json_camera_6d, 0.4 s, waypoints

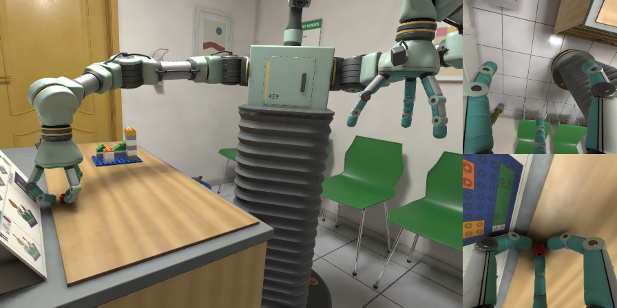R -404 110 652, -5 97 24, 89 -6 45, 28, tips 0 -22 133, 19 11 133, -19 11 132. L 323 -59 527, -5 97 24, -97 -10 21, 142, tips 0 82 147, 71 -41 147, -71 -41 147. Base. Camera 298, 6 -97 -23
{"right": {"position": [-0.404, 0.110, 0.652], "rotation": [-0.449, -0.233, 0.862, 0.892, -0.060, 0.448], "gripper": 0.028, "thumb": [0.000, -0.022, 0.133], "index": [0.019, 0.011, 0.133], "middle": [-0.019, 0.011, 0.132]}, "left": {"position": [0.323, -0.059, 0.527], "rotation": [-0.224, 0.219, -0.950, -0.973, -0.105, 0.206], "gripper": 0.142, "thumb": [0.000, 0.082, 0.147], "index": [0.071, -0.041, 0.147], "middle": [-0.071, -0.041, 0.147]}, "base": [0.000, 0.000, 0.000]}

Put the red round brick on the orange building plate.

{"right": {"position": [-0.404, 0.110, 0.652], "rotation": [-0.449, -0.234, 0.862, 0.892, -0.060, 0.448], "gripper": 0.015, "thumb": [0.000, -0.015, 0.132], "index": [0.012, 0.007, 0.133], "middle": [-0.012, 0.007, 0.132]}, "left": {"position": [0.323, -0.059, 0.527], "rotation": [-0.224, 0.219, -0.950, -0.973, -0.106, 0.206], "gripper": 0.142, "thumb": [0.000, 0.082, 0.147], "index": [0.071, -0.041, 0.147], "middle": [-0.071, -0.041, 0.147]}, "base": [0.000, 0.000, 0.000]}
